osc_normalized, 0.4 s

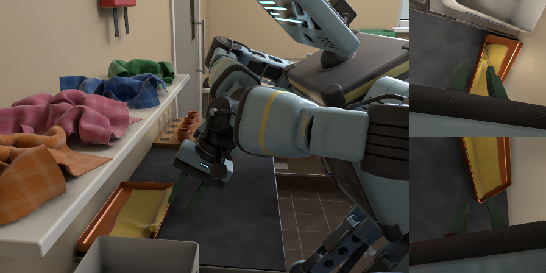R 495 64 98, 61 -13 -78, 76 -17 62, 33. L 532 252 107, 46 -8 -88, 87 -16 47, 33. Base. Camera 549 936 498, -9 -94 -34, -100 10 -1

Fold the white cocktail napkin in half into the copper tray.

[-0.064, -0.044, 0.001, 0.020, 0.169, 0.058, 0.40, -0.103, -0.020, -0.010, 0.012, 0.117, 0.051, 0.40, 0.000, 0.000, 0.000]
